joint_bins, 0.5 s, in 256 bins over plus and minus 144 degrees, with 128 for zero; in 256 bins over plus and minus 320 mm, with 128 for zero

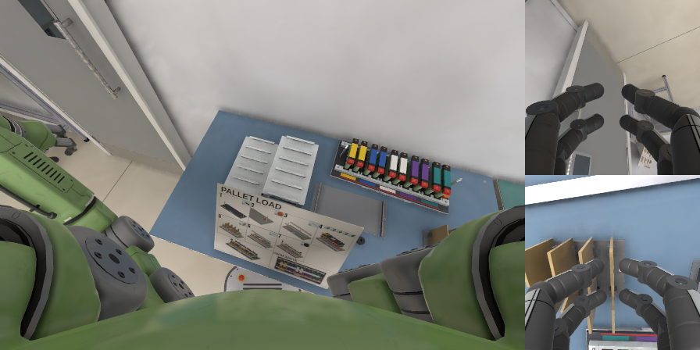R joints 76 -9 56 59 131 134 -17, 187 -610 120, 0 0 -100, 31 95 0, 14, tips 18 -15 147, 18 14 146, -18 14 147, -18 -14 147. L joints 47 -11 73 86 112 161 14, 399 519 383, 38 32 -87, -65 76 0, 17, tips 18 16 146, 18 -17 147, -18 -17 146, -18 16 146. Torso joints 842. Base. Head 0 62. Camera 95 0 820, 47 0 -88, 0 -100 0

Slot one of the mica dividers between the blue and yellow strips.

128 128 128 128 128 128 128 28 128 128 128 128 128 128 128 128 128 128 128 128 128 128 128 128 128 128 128 34 128 128 128 128 128 128 128 128 128 128 128 128 128 128 128 128 128 128
